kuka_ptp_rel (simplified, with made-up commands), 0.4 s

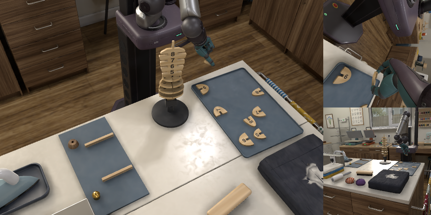R joints -29 18 -34 125 -132 -62 -31, 382 101 986, 50 39 -77, -86 35 -38, 25, tips 12 22 124, 15 79 125, 6 45 62, -10 43 56, -22 42 51. Torso joints 714. Base. Camera 1221 -639 1950, -56 34 -75, 50 86 1

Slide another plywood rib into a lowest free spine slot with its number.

PTP_REL {A1 -0.19, A2 0.01, A3 0.08, A4 -0.02, A5 0.05, A6 0.15, A7 0.22}
GRIP(9.6)
SET_thumb({thumb_x 1.2, thumb_y 0.0, thumb_z -0.1})
SET_base({forward -15.6, left -117.6, turn_left -0.26})
